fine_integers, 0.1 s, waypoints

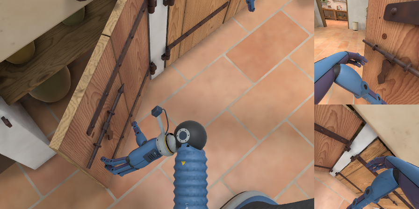R 707 -349 694, 0 0 -100, 100 0 0, 116, tips 15 -27 139, 23 111 142, 6 111 142, -11 111 137. L 642 109 444, 72 18 -67, 24 -97 0, 116, tips 15 27 139, 23 -111 142, 6 -110 142, -10 -111 137. Camera 394 182 1427, 26 -22 -94, -65 -76 0
70741,-34892,69443,-22207,-22183,14,11620,1503,-2702,13872,2304,11070,14224,605,11095,14215,-1055,11149,13747,64209,10905,44445,-27657,-3293,-12288,11620,1501,2697,13873,2305,-11096,14244,583,-11046,14209,-1035,-11140,13709

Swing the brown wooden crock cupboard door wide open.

70697,-34922,69495,-22225,-22194,20,11620,1502,-2701,13872,2305,11069,14224,606,11094,14215,-1056,11148,13747,59768,16198,44405,-28945,1022,-12830,11620,1513,2741,13848,2241,-11005,14227,588,-11065,14207,-1029,-11146,13703
